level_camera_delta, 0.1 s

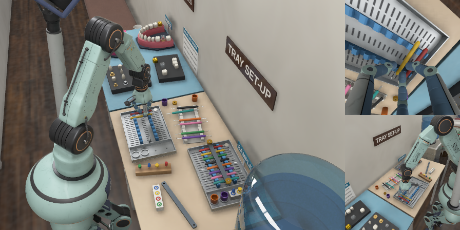R -161 1115 1252, -1 100 6, -27 -6 96, 20, tips 0 -22 146, 14 8 146, -13 7 147. Base. Camera 1168, -1 67 74, 100 2 0

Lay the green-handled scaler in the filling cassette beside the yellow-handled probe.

R541480480499504500499t500500500i499499500m500500500 B500500500
